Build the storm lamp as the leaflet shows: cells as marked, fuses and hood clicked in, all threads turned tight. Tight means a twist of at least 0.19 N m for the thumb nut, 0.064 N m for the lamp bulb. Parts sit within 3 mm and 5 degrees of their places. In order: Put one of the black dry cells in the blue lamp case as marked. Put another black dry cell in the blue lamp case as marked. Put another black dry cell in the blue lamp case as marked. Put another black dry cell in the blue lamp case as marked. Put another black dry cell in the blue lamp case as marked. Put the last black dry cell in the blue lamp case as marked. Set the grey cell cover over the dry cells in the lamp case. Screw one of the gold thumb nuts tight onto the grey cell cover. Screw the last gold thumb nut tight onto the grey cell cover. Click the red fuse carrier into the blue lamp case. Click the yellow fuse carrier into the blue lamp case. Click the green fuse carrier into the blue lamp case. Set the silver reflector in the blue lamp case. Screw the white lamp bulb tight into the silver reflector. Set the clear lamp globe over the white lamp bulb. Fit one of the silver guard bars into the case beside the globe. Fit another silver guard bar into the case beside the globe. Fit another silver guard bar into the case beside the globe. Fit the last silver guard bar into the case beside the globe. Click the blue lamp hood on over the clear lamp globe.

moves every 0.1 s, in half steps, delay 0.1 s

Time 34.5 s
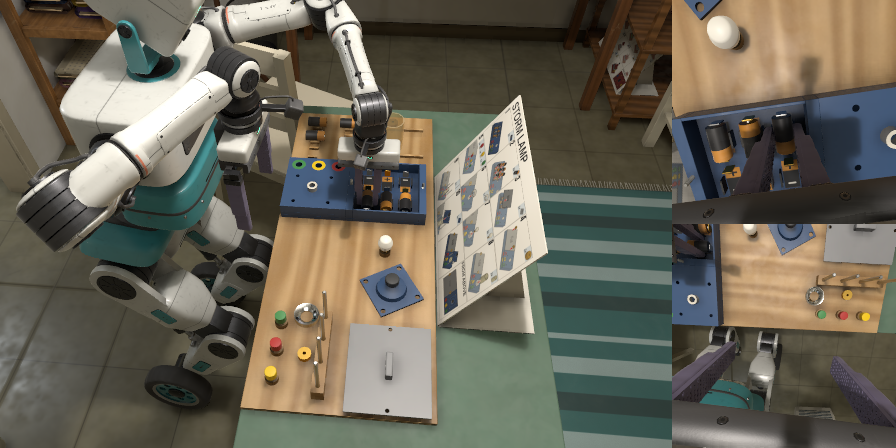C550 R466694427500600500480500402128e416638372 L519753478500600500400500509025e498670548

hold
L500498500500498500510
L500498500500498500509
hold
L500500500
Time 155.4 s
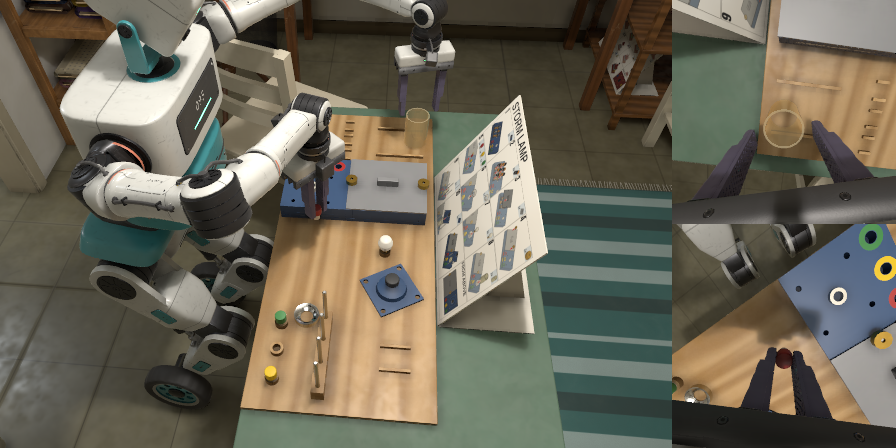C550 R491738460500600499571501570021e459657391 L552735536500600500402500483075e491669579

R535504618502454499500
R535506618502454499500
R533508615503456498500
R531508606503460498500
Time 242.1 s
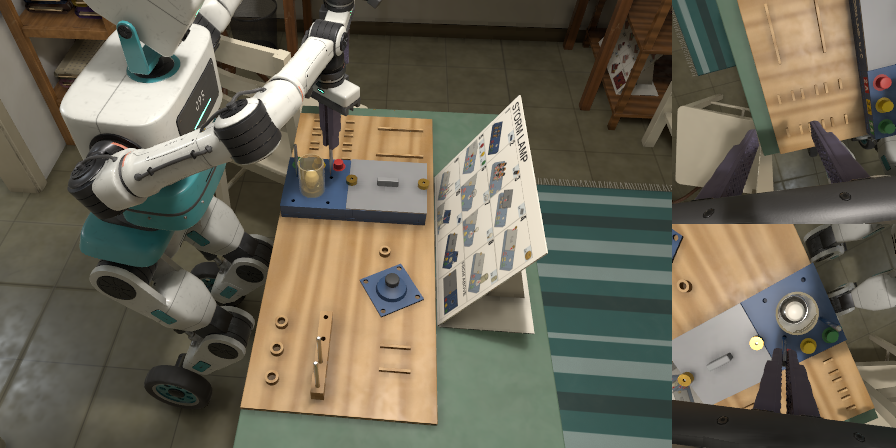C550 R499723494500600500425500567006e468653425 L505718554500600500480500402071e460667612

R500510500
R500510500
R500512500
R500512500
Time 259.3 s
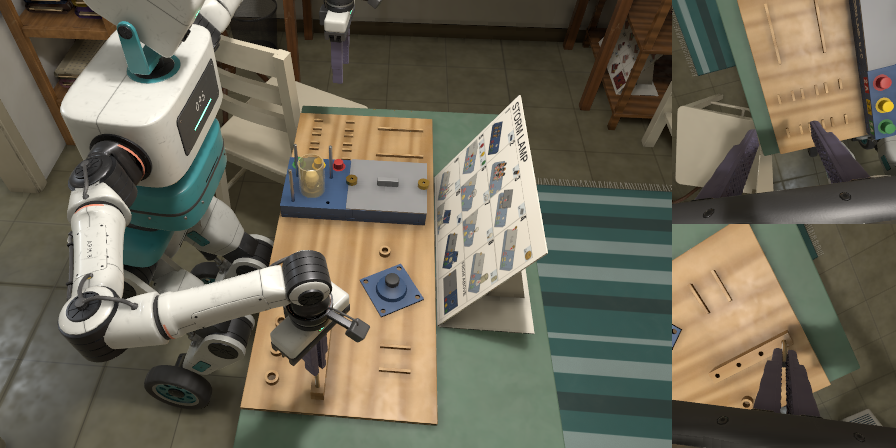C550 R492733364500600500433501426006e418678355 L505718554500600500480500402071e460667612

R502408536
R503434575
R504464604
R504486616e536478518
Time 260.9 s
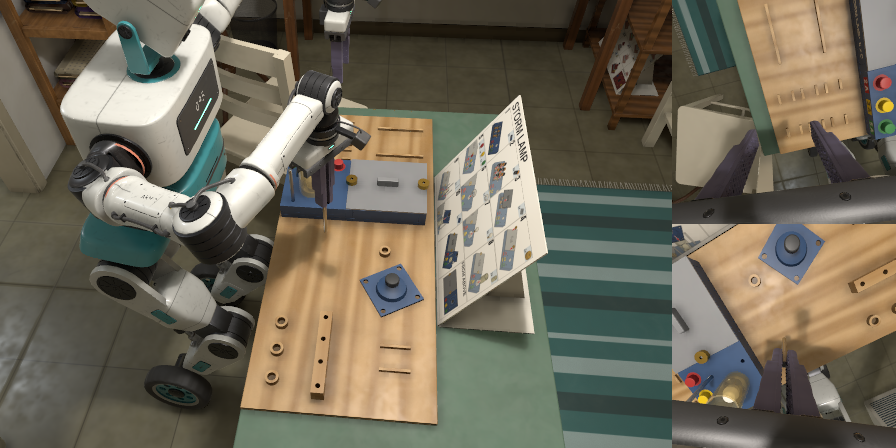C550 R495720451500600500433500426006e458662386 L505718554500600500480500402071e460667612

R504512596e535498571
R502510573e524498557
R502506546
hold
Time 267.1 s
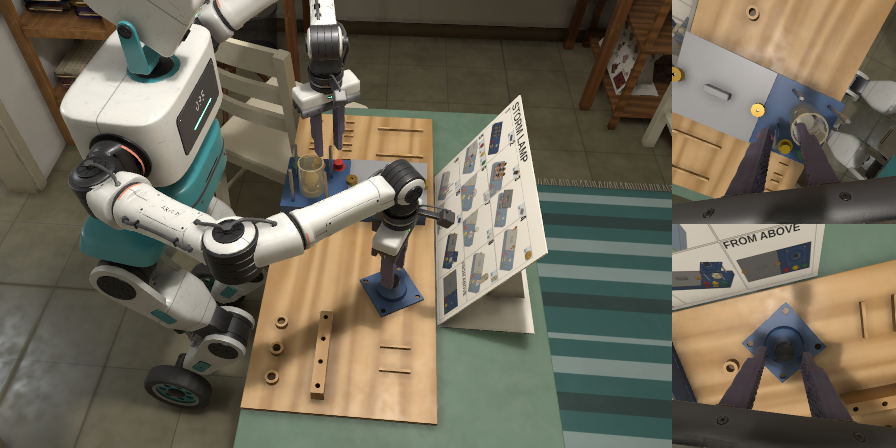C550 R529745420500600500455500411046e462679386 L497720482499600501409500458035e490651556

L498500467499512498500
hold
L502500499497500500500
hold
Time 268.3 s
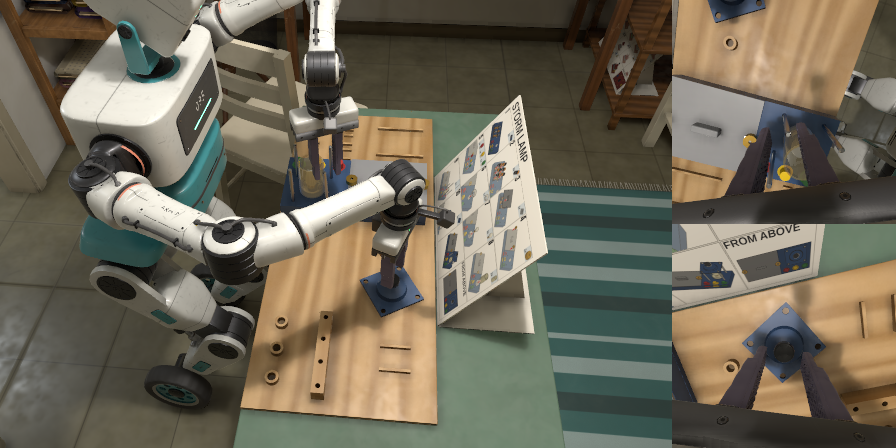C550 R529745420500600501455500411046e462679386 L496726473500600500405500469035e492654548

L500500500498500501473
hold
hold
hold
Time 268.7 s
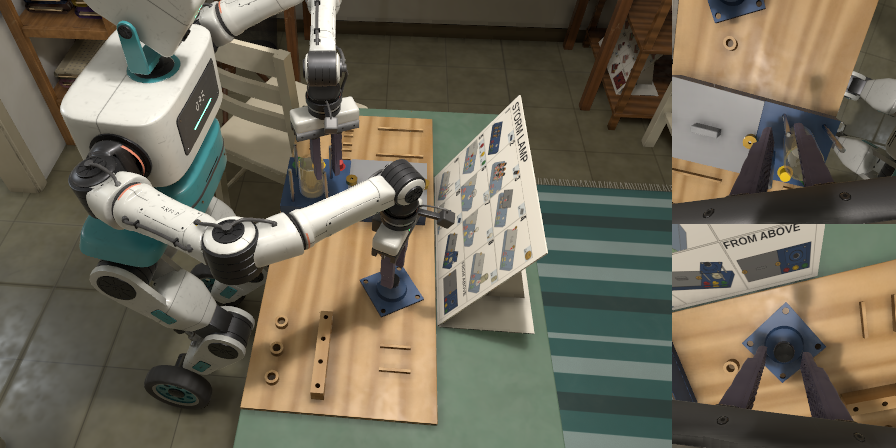C550 R529745420500600501455500411046e462679386 L496726473500600499405499469018e492655549

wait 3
L500500500500500500496
hold
hold
L500500500500500500509
hold
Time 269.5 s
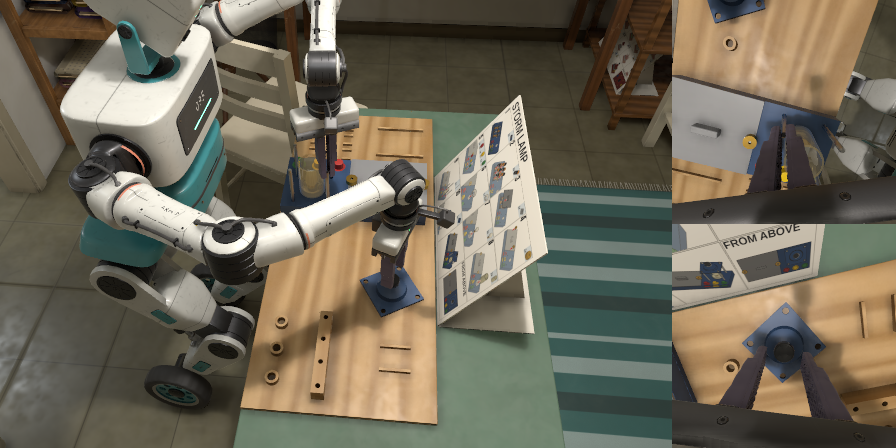C550 R529745420500600501455500411046e462679386 L496726473500600499405499469007e492655549

hold
L500500500500500500514
hold
hold
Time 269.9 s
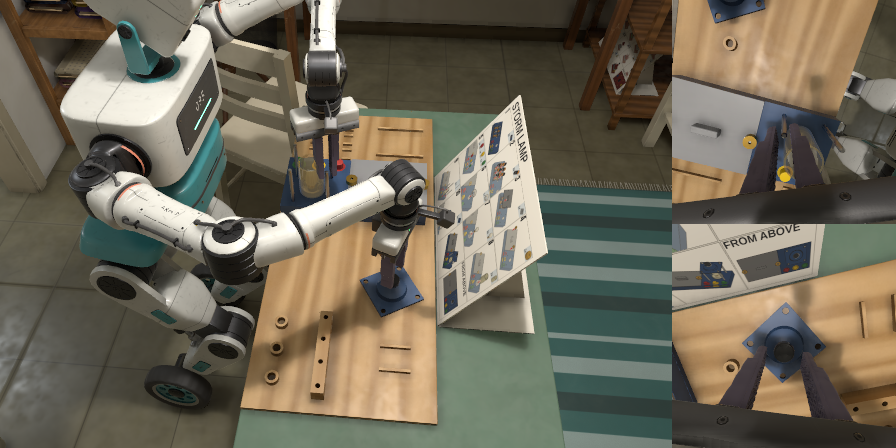C550 R529745420500600501455500411046e462679386 L496726473500600499405499469017e492655549

hold
R500508500 L500484500
R500524500 L500460500
R500534500498500501500 L504448522500490500500e485472521
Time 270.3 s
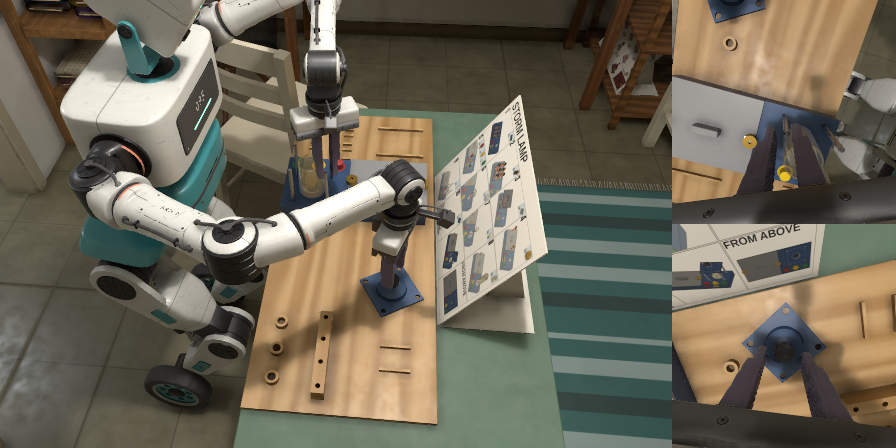C550 R529746420500600501455500411046e462679386 L496725473500600499405499469020e492654549

R502534499 L508454561502472499500
R500524500 L511468596500456500500
R500510500 L512486610500448500500
L511500616501446502500e468500605
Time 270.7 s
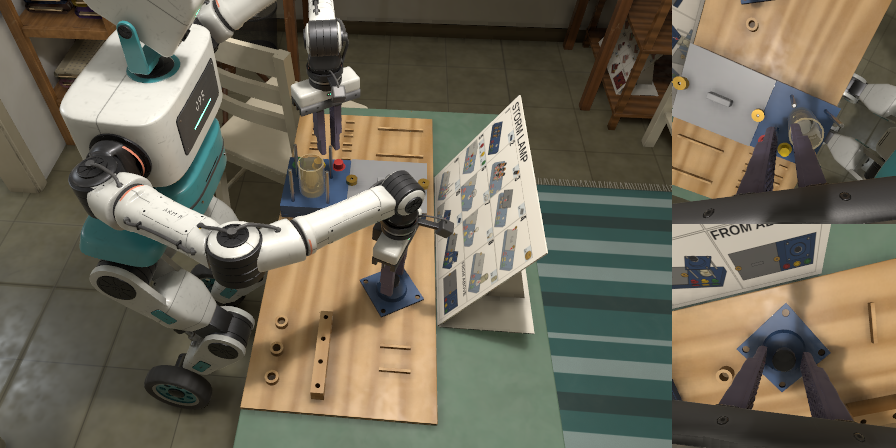C550 R529752420499600500455499411046e463682387 L497716482500600500410500456020e488649560

L511506616501446502500e462506603
L511506616501446502500e459516600
L514508617503446500500e456522595
L512508613503448500500e453526587
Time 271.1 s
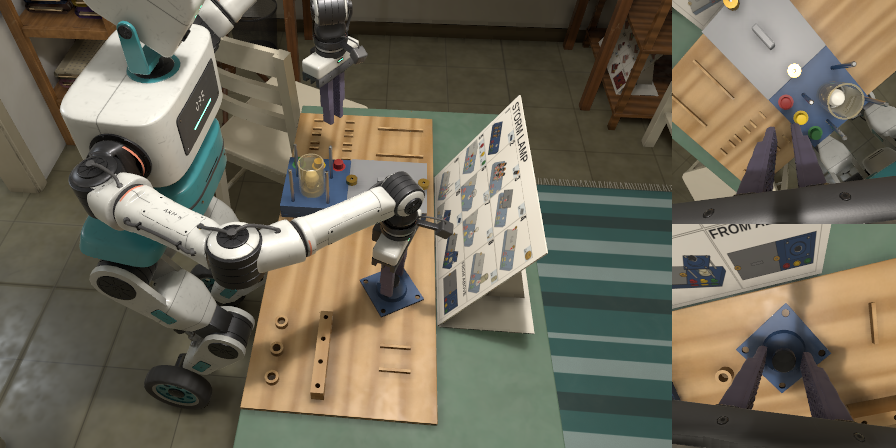C550 R529753420499600500455500411046e463682386 L500716507500600499435499424020e480651583

L512508608503452500500e451530578
L510508592503458500500e456528562
L508506571503466500500
L505502544503480500500
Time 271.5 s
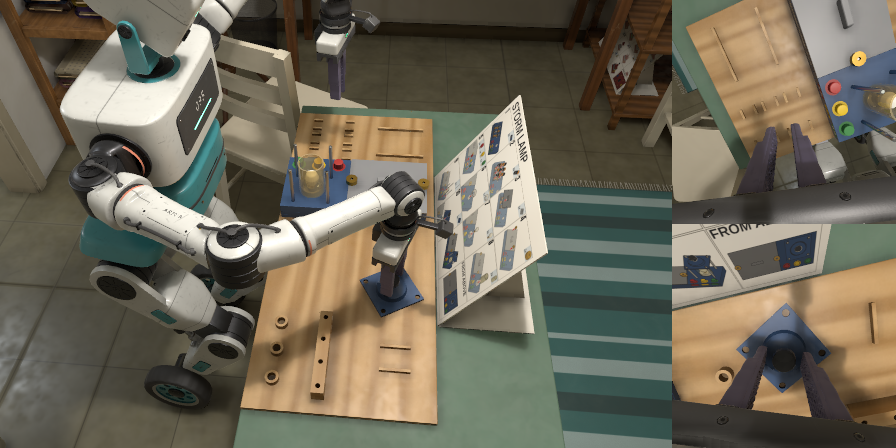C550 R529753420499600500455500411046e463683386 L503718531500600499468499405020e470658601

R500500500 L501502519500492500500
L502500503500498500500
hold
hold
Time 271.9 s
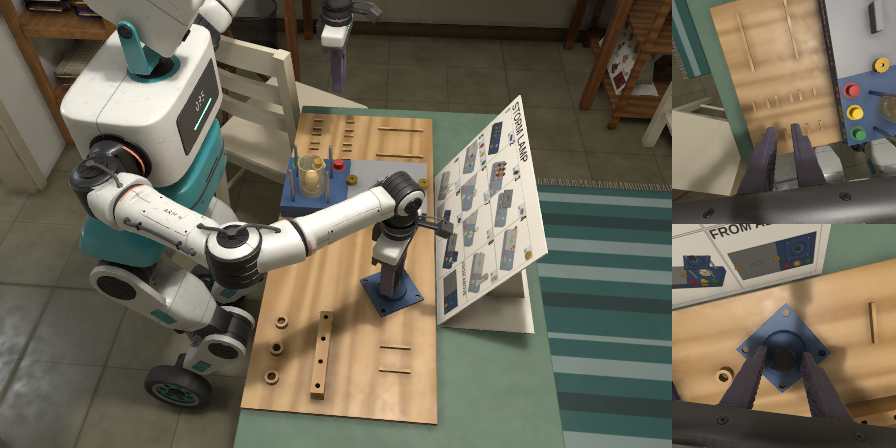C550 R529752420499600500455500411046e463682386 L504718539500600499481499402020e467660604

hold
R500500500500500500471
hold
hold
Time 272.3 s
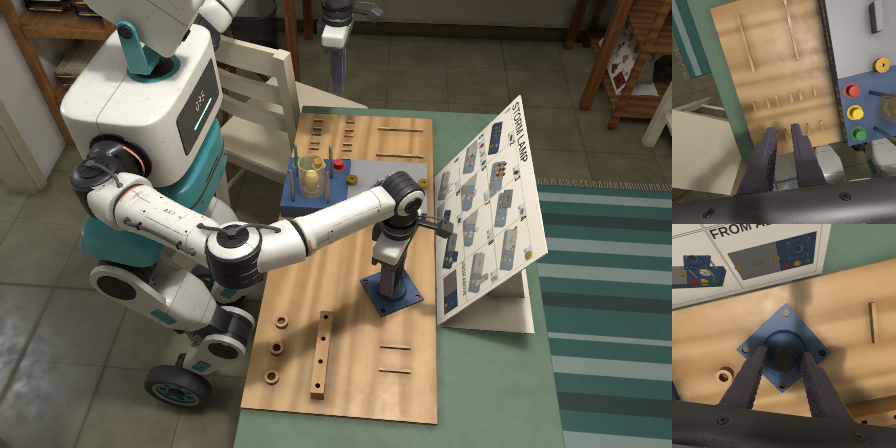C550 R529752420499600500455500411045e463682386 L504718539500600500480500402020e467660604

hold
R500496500
R500472500
R500442503
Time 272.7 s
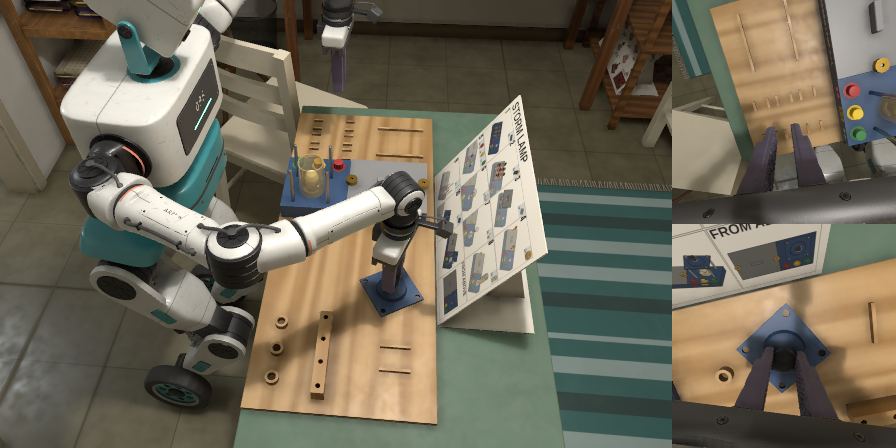C550 R529752420499600500455499411028e463682386 L504718539500600500480500402020e467660604

R494414509499502498500 L498500501
R487398520500504500500
R476394538500508500500
R465402553500512500500e495446514
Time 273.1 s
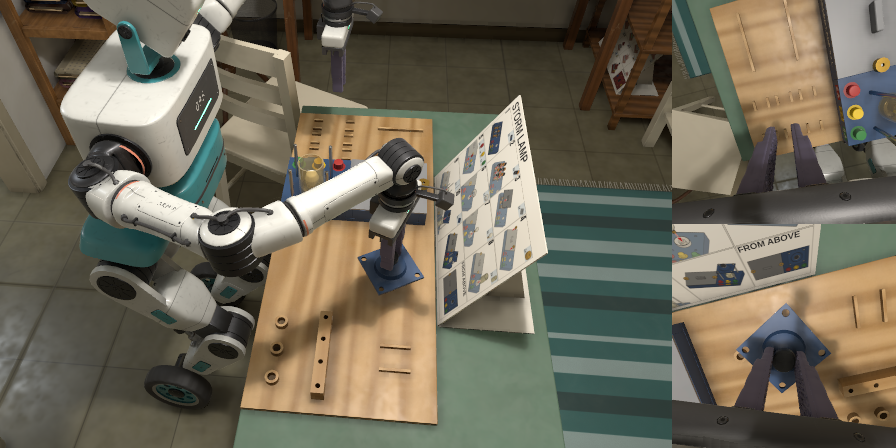C550 R528732423500600500453500412028e462675387 L504718539500600500480500402020e467660604

R455420570500516500500e497452517
R446438582501520502500e500460520
R439460590501520502500
R435474598501522502500
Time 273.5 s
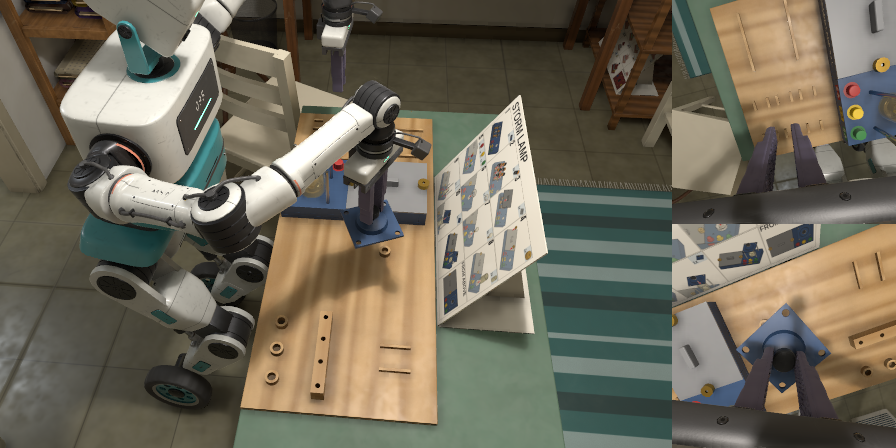C550 R517716439500600500442500419028e461664390 L504718539500600500480500402020e467660604

R435482600501522502500
R435484600501522502500
R435486600501522502500
R434490599501524502500
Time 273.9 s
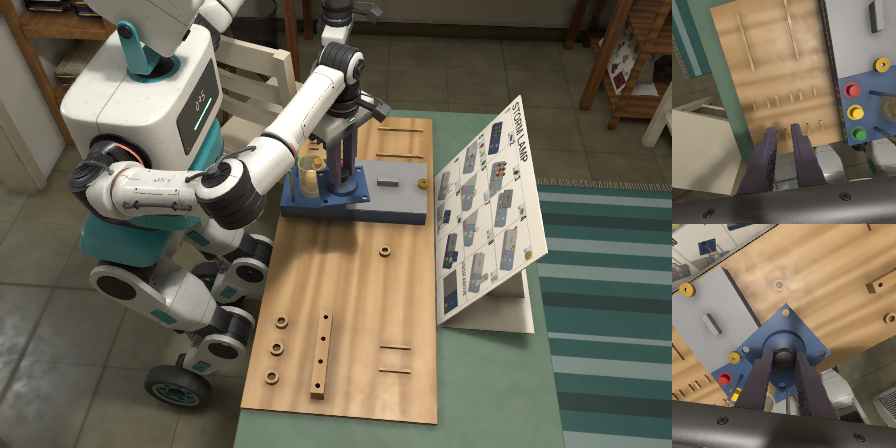C550 R503713461500600499429499430028e463659397 L504718539500600500480500402020e467660604

R437496594503522500500e508472551
R443502587502520499500
R456512565500516500500
R472520543501510502500
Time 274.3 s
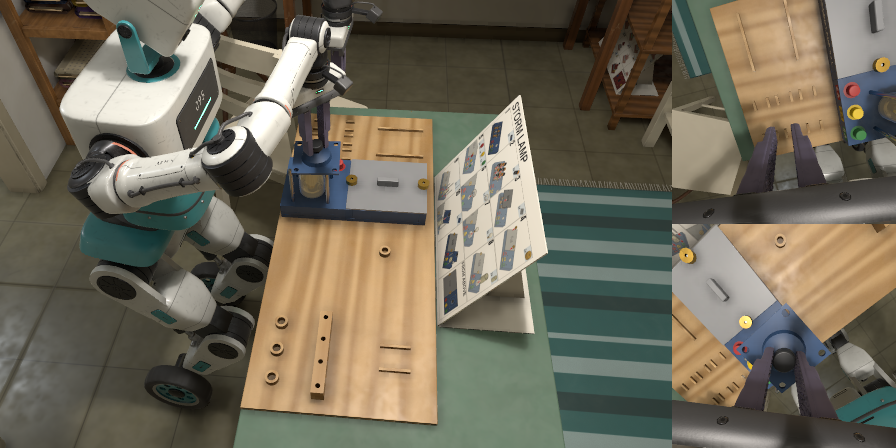C550 R490712480500600499419500442028e465653409 L503718539500600500480500402020e467660604

R488514521
hold
R500500500
hold
hold
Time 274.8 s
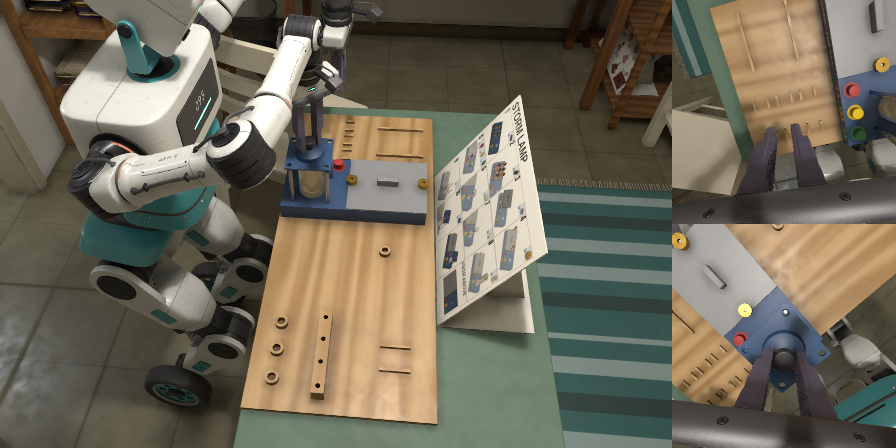C550 R487715484499600500417499444028e466654412 L503718539500600500480500402020e467660604

hold
R502502499500502500500
R502504499
R500508500
R500508500
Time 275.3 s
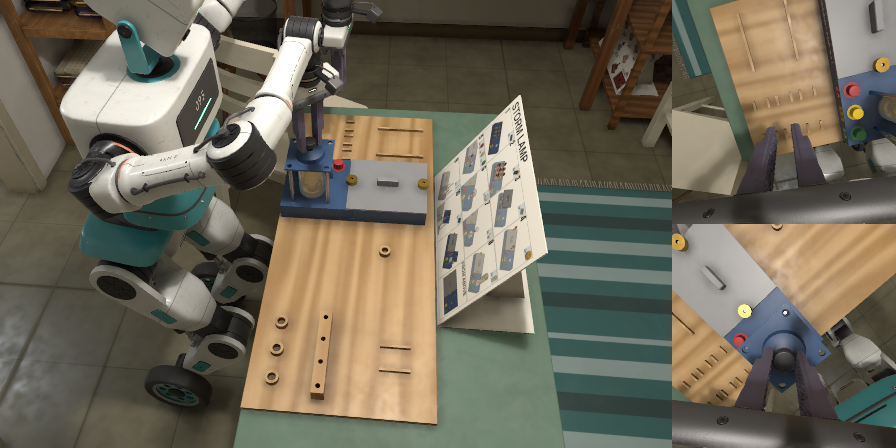C550 R487716484499600500417499445028e466654412 L504718539500600500480500402020e467660604

R500508500
R500508500
R500510500
R500508500
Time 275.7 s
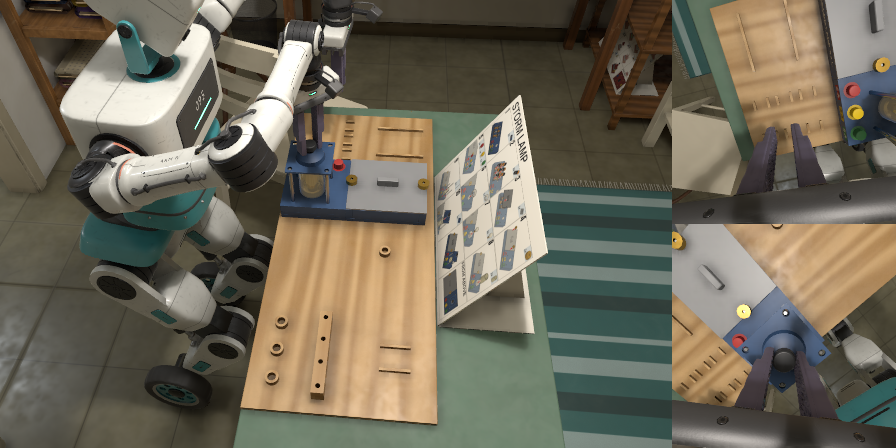C550 R487718484499600500417499445028e467655412 L504718539500600500480500402020e467660604

R500506500
hold
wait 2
R500502500
R500506500499502498500
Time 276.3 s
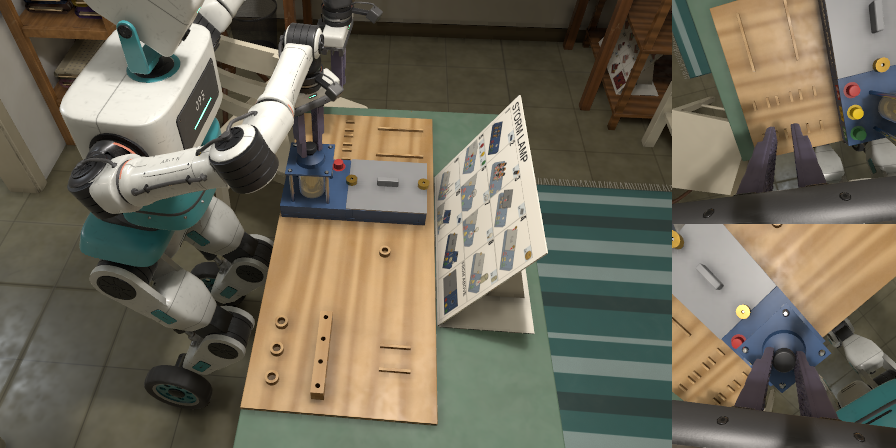C550 R487719484499600500417499445028e467655412 L504718539500600500480500402020e467660604

R500510500
R498510501
R500510500
R500514500
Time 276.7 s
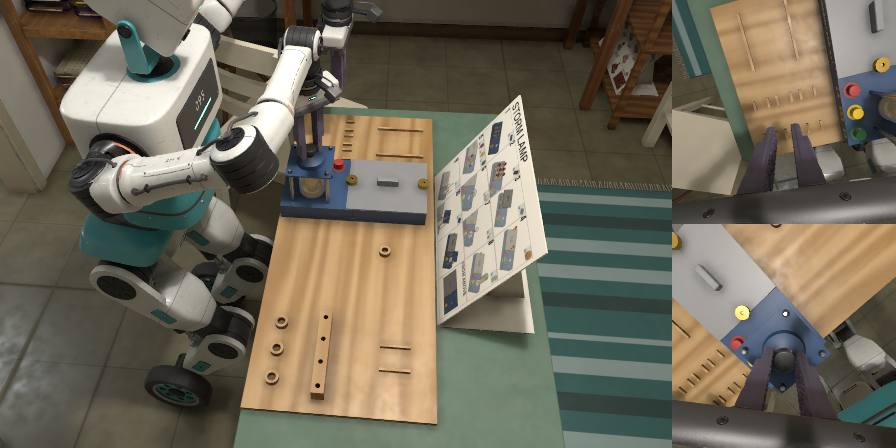C550 R487720484500600500416500446028e467656412 L503718539500600500480500402020e467660604

R500518500
R500522500
R500524500
hold
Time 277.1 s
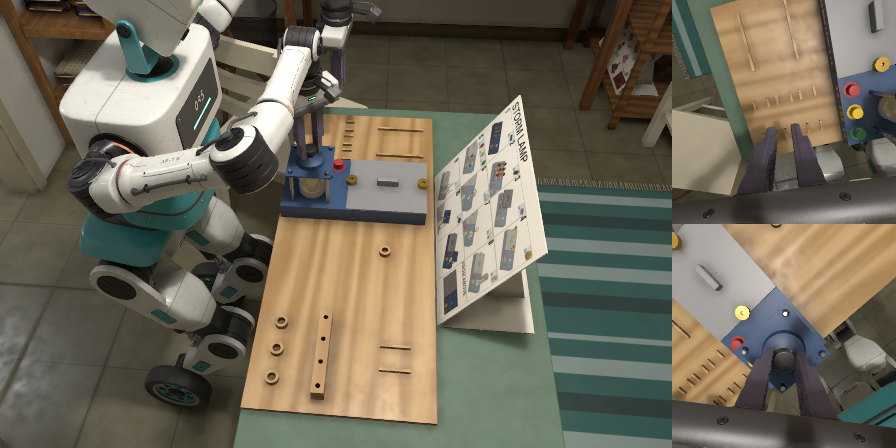C550 R487721484500600500416500446028e467656412 L503718539500600500480500402020e467660604

hold
R499516498
R499508498
R499502498
R500496500
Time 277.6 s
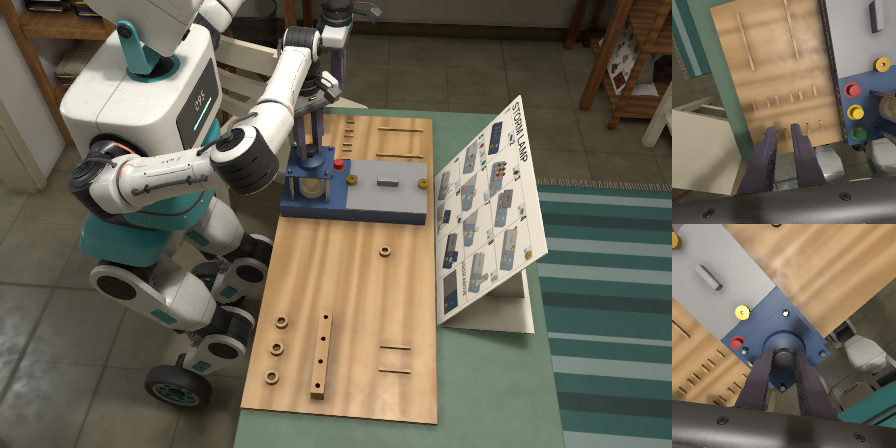C550 R487721484500600500416500446028e467656412 L503718539500600500480500402020e467660604

hold
R500494500
hold
hold
R500500500500500500500
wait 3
R500500500500500500537 L500500500500500500540
L500500500500500500540
L500500500500500500540
L500500500500500500540
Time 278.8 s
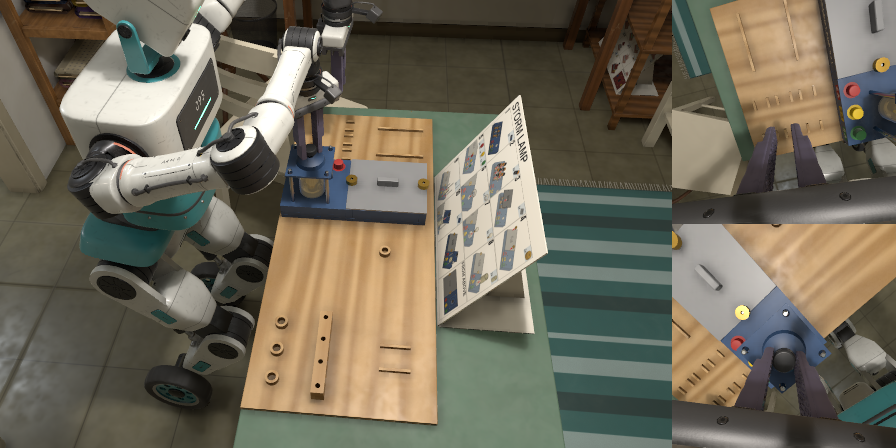C550 R487721484500600500416500446028e467656412 L503718539500600500480500402020e467660604

L500500500500500500540
L500500500500500500540
L500500500500500500540
L500500500500500500537
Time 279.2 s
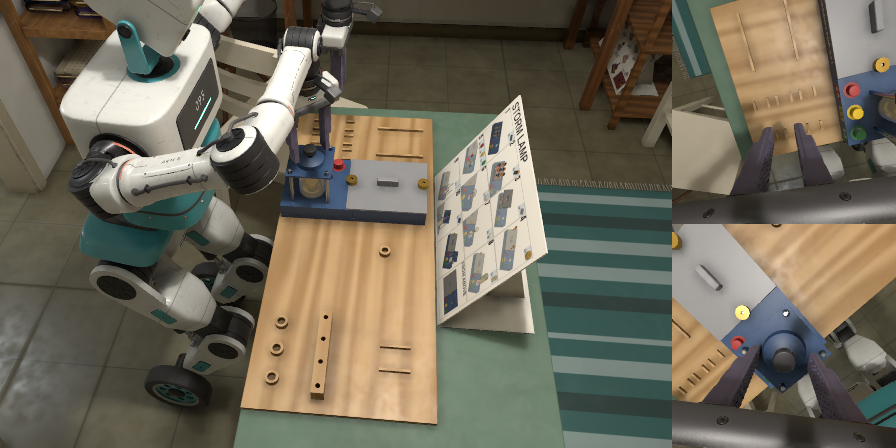C550 R487721484500600500416500446065e467656412 L503718539500600500480500402039e467660604

hold
hold
R500488500
R497458500
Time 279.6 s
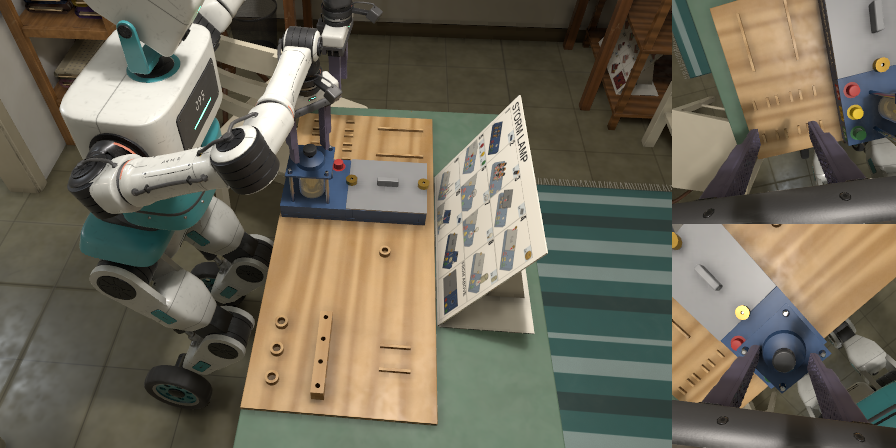C550 R487721484500600500416500446065e467656412 L503718539500600500480500402065e467660604

R487428492
R465414479
R438420466
R417442455
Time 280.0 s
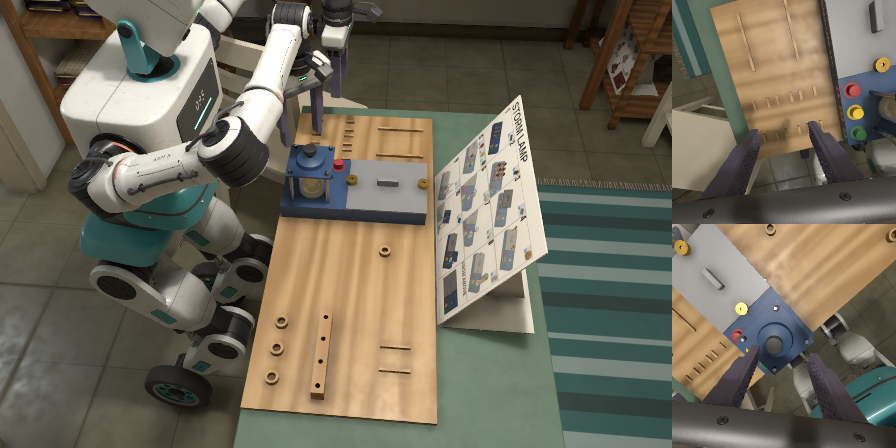C550 R482705482501600500416501446065e464650410 L504718539500600500480500402065e467660604

R412466451
R426482460e467484455
R450490472500500503500e476488471
R476496488
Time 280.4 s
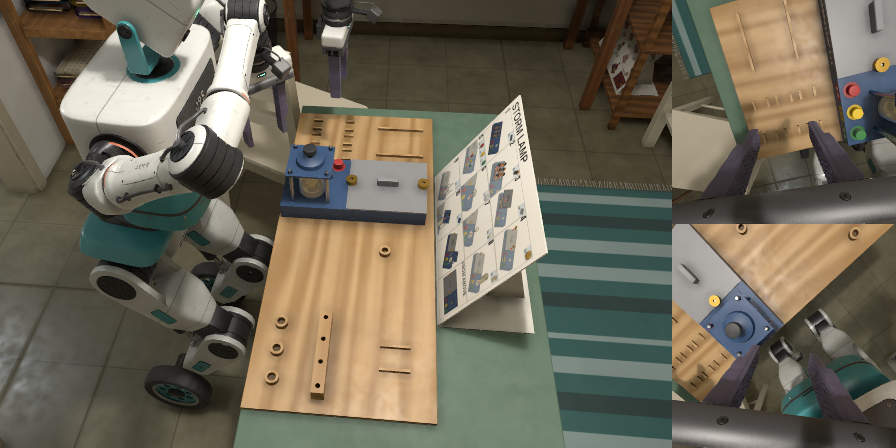C550 R466698473501600500416501446065e456645400 L503718539500600500480500402065e467660604

R493500498
hold
hold
hold
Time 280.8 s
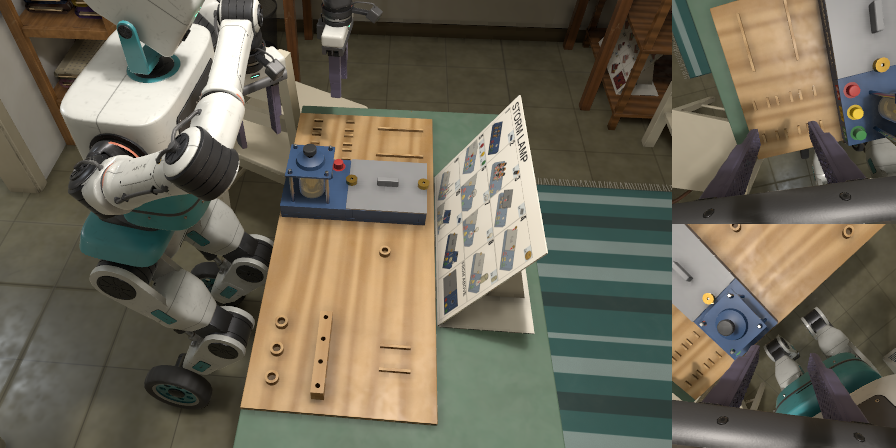C550 R463698472500600500416500446065e455644398 L504718539500600500480500402065e467660604

hold
R500500500
hold
hold
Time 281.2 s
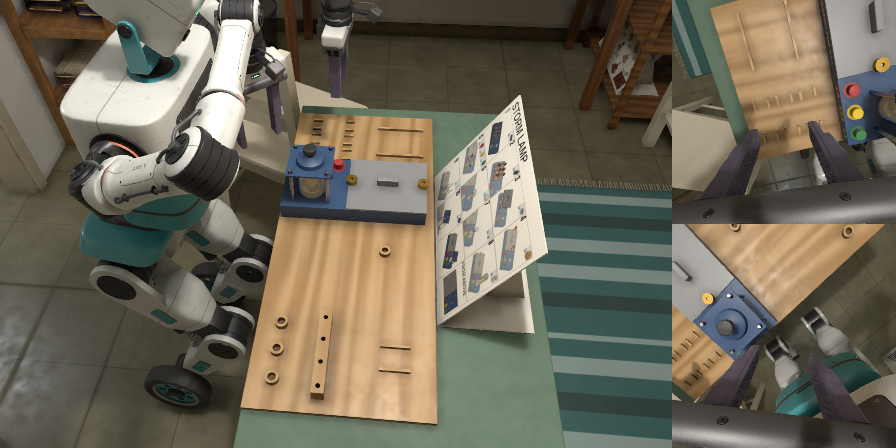C550 R463698472500600500416500446065e455644398 L503718539500600500480500402065e467660604

hold
hold
hold
hold
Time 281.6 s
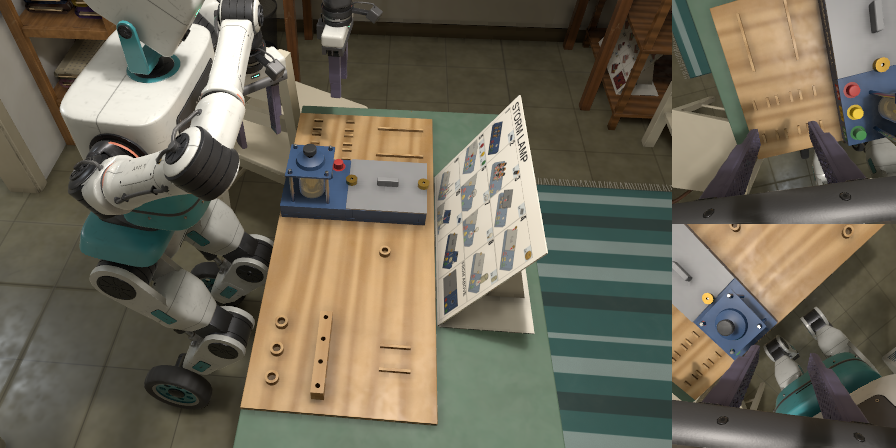C550 R463698472500600500416500446065e455644398 L503718539500600500480500402065e467660604

done
